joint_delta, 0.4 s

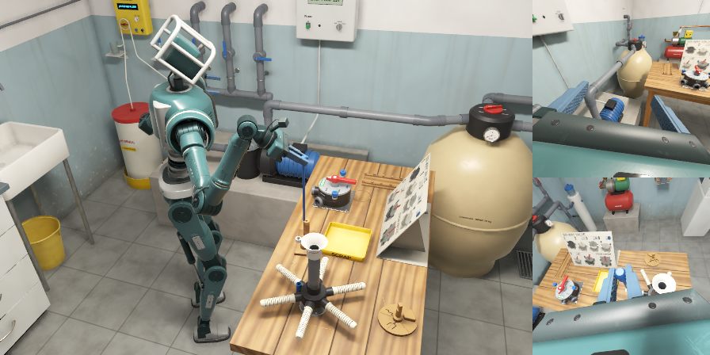R joints 8 68 50 109 -113 98 8, 392 -564 1308, 80 -15 -58, -20 -98 -1, 16. L joints -45 17 84 119 117 -67 109, 213 536 1143, 97 -11 -20, -16 -94 -28, 110. Torso joints 493. Base. Camera 81 -1753 2058, 13 82 -55, 98 -18 -4

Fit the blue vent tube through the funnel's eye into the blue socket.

R506568526392415513508498 B500500500
